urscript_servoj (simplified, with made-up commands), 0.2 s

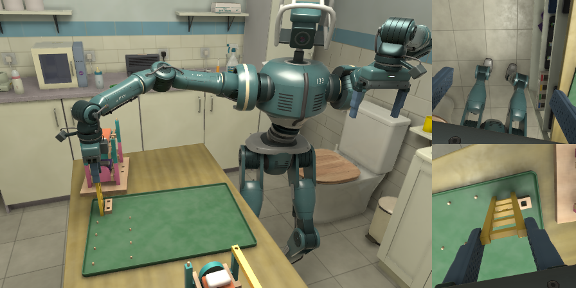R joints -40 107 12 46 -59 79 -138, 346 -724 154, 0 0 -100, -99 -16 0, 46. L joints 134 12 -112 67 -46 98 -130, 477 62 406, 0 0 -100, 0 -100 0, 110. Torso joints 412. Base. Camera 1202 -458 691, -88 11 -45, 11 99 4
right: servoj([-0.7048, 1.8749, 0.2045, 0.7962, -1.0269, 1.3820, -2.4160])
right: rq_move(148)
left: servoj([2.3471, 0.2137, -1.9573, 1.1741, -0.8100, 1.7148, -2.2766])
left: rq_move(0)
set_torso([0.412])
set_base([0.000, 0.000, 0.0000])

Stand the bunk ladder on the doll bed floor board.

right: servoj([-0.6658, 1.8818, 0.1935, 0.7938, -1.0393, 1.4095, -2.4140])
right: rq_move(170)
left: servoj([2.3472, 0.2146, -1.9573, 1.1751, -0.8100, 1.7145, -2.2765])
